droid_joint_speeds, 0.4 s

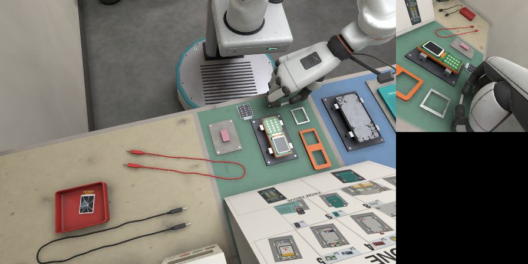R joints -22 2 121 -65 83 100, 505 24 0, 7 -1 -100, 14 -99 2, 13, tips 24 43 155, 24 92 157, 9 62 106, -14 57 93, -30 55 84. Torso joints 301. Camera 797 -280 605, -35 5 -94, 11 99 1

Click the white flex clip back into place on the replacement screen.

[0.00, 0.00, 0.00, 0.00, 0.00, 0.00, 1.00, 0.002, 0.003, -0.003, 0.002, -0.003, -0.005, 0.002, -0.002, -0.014, 0.000, 0.000, -0.012, 0.001, 0.002, -0.010, 0.000]
